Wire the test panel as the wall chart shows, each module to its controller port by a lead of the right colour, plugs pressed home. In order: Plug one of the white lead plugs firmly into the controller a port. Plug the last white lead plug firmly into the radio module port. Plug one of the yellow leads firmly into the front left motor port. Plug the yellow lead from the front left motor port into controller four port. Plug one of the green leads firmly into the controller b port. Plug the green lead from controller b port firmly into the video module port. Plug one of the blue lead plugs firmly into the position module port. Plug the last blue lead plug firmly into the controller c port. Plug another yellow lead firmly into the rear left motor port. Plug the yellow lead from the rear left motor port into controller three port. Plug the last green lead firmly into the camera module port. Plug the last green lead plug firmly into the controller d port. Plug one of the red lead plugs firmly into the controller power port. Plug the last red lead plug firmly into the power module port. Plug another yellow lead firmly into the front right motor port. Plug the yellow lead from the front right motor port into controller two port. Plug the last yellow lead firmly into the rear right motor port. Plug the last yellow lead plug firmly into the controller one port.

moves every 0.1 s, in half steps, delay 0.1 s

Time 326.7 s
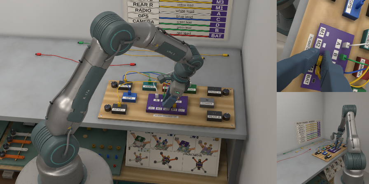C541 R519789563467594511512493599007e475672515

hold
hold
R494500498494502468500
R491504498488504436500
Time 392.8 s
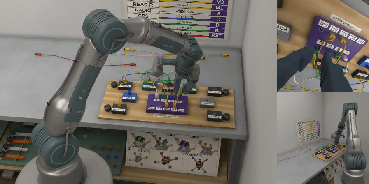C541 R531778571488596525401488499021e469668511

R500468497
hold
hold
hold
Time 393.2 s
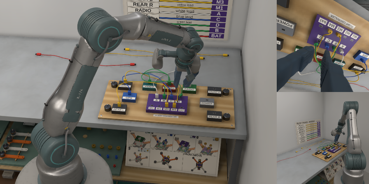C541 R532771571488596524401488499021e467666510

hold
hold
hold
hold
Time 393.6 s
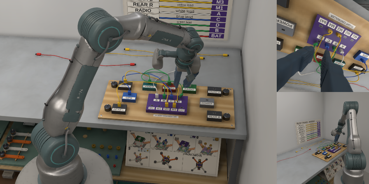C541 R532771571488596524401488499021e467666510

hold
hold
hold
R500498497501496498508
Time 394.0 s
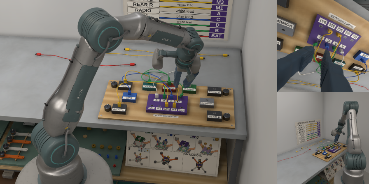C541 R532771571488596524401488499021e467666510

R505506496502476497500
R510514493504456495500
R514520491505446496500
R514522491505444496500
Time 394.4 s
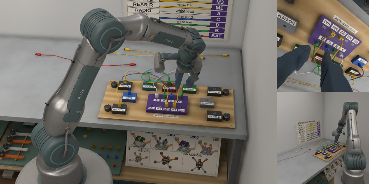C541 R533773570486596524402490482029e470668511

R512528494505444496500
R508534496505448496500
R504538498504462498500
R500536500501476498500
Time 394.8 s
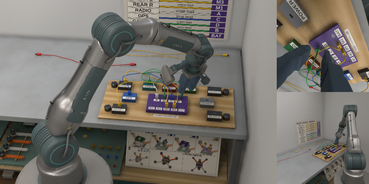C541 R536780569479596520417493444029e477673514

R497522500501488498500
hold
hold
hold
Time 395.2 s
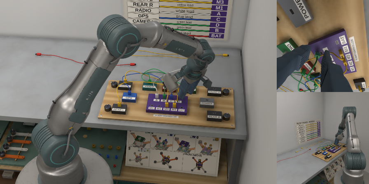C541 R536785570477595519424495435029e480676516

hold
R499506502501502498497
R499514504504502495496
R498516503
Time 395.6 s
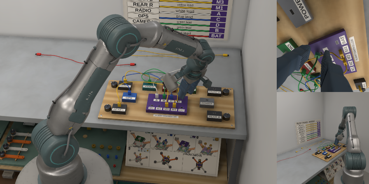C541 R536786570478596519424495435029e480676516

R498512503
R498510503
R498506503
hold
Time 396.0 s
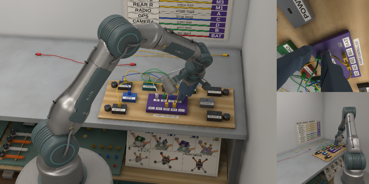C541 R536789571479596520424497436025e480676516

R498498499502500501497
hold
R501498498500500500476
hold
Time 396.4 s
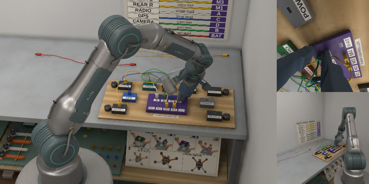C541 R536790571479595521424497436022e480677517

R498496499
hold
hold
hold
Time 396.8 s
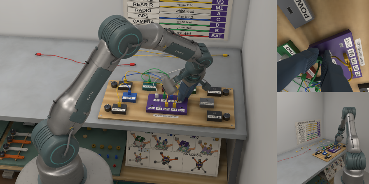C541 R536790571479596521424497436011e480677517

R499494502489500494500
R499490504478500489500
R500490510472502484500
R502494514473504482500
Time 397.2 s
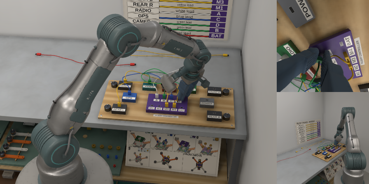C541 R536789572482598513423495436011e479677519

R501496518476504482500
R497496518479504482500
R489498512487502488500
R484500505
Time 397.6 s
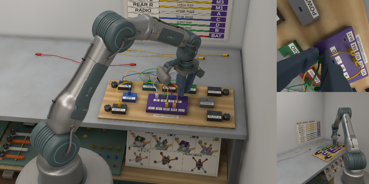C541 R536788576495600495421493439011e475677526

R482498501
R479498502
R478496503
R480496503
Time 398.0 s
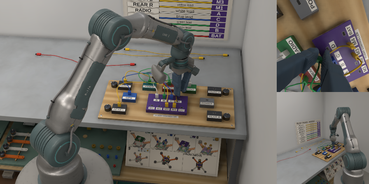C541 R532789577498600493421494440011e473676526

R487498500
R495498496500502503500
R508496493500508503500
R516494489500516500500
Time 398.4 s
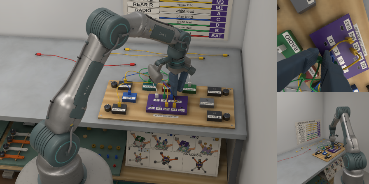C541 R530789578497600493420494440011e471676527

R518492483497528498500
R516488482494538495500
R509488482491542496500
R500490483491544496500
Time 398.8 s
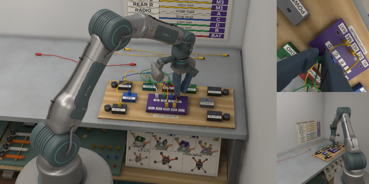C541 R533788575497600492410493457011e473676526

R495492484491548498500
R494492485491550498500
R494496488493548500500
R493498490493544500500
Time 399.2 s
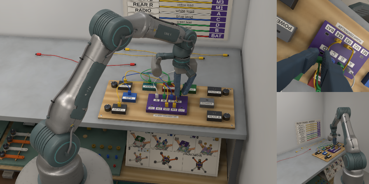C541 R533786572495599486401493491011e474677526

R495498494494528501500
hold
hold
hold
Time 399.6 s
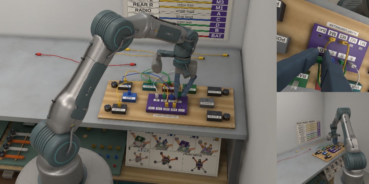C541 R532786571491598483401493513011e475678527

R497502498503500500500
R495506496504500498500
R497508498
R496506499
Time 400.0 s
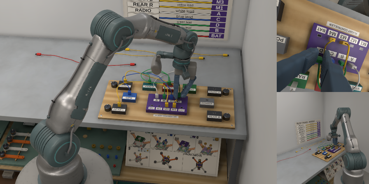C541 R532788571492599485401494513011e474677526

R497508498
R497506498
R497504498
hold
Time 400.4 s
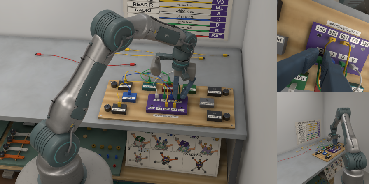C541 R532789571492599485401494513011e474678527

hold
R498502496
hold
R500504497
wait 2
R498502496508500499500
R498500496520500497500
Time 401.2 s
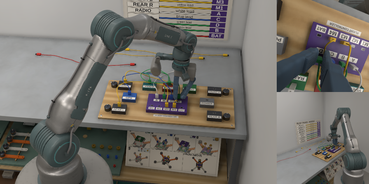C541 R532789571492599486401494512011e475678527

R499500494520500497500
R499502494516500499500
R498504496
R498508496500500500500
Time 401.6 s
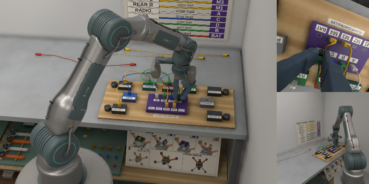C541 R532790571493600500401493512011e473674522

R496516495494500501500
R495526494
R493532492495500504500
R492534491
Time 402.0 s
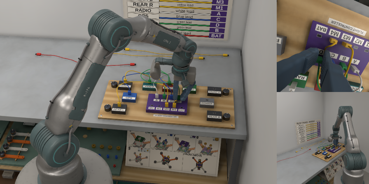C541 R532791570494600498401494512011e473675522

R492536491
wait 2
R495516494499500502500
R497502498500500500510
R498498499500500500508
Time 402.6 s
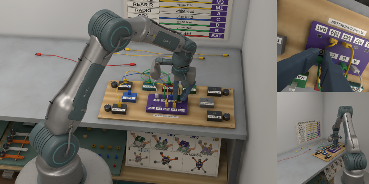C541 R532791570494600498401494512011e473675522

hold
R500496497
hold
R498494496
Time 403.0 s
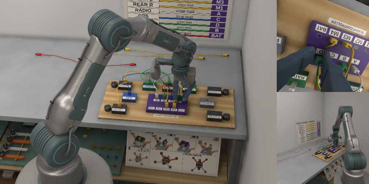C541 R532791571494600498401494512019e473674522

R497488498
R497470498
R496450499503498500500
R491430506501486498500
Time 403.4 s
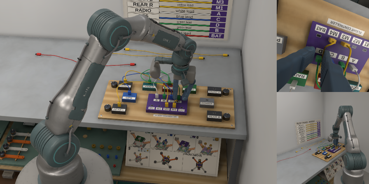C541 R532788570494600498401494512019e472673521

R484420518500474500503
R469430537494462501500
R459448554491454498500
R450468565484450498500
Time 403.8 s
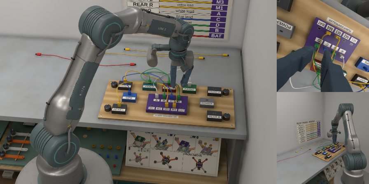C541 R528773575495600497400495494022e466670520

R449478564476452495504
R450488563472456491500
R450492563471458488500
R453498562471458485500
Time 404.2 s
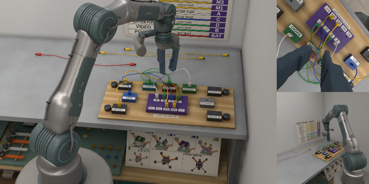C541 R518768589503598480408495460026e461673531

R455500563470458483503
R455504563472458481500
R456506562474458478500
R459508561475458476500
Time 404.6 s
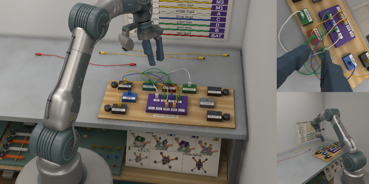C541 R508769603523590463424493435029e454680545

R459510561478460473500
R460514563479460472500
R460518563480460470500
R463522559481460468500
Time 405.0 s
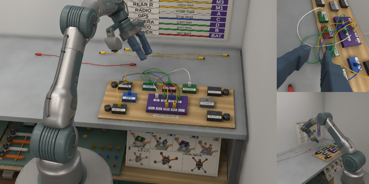C541 R500771617552576460446492416029e443688557

R464524558485460466500
R468530556487460465500
R471536551489460464500
R476544542493462467500
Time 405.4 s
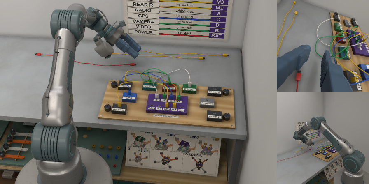C541 R492777630578555471471491405029e432696566

R483546530495466471500
R491544516496478482500
R496536505499490492500
R498518499
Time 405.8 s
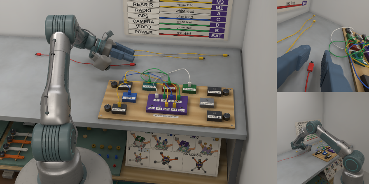C541 R488787638592536489492490401029e426704571

hold
hold
R502500501500500500496
R502506504500500500491
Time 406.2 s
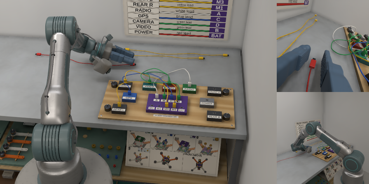C541 R488790638593535490493490401029e426705572

R502508507499500502500
R502506507
R500508503
R498512499
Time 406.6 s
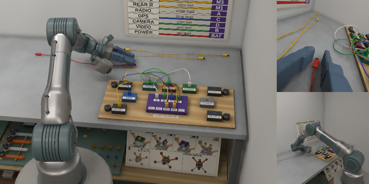C541 R489792640593536490493489401020e426707573

R498512499
R500510497
hold
hold
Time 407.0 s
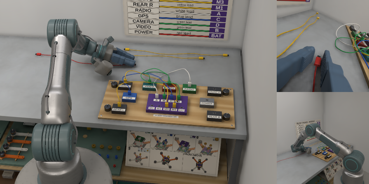C541 R489794640593536490493490401020e426709574

R500504497499500502480
hold
hold
hold
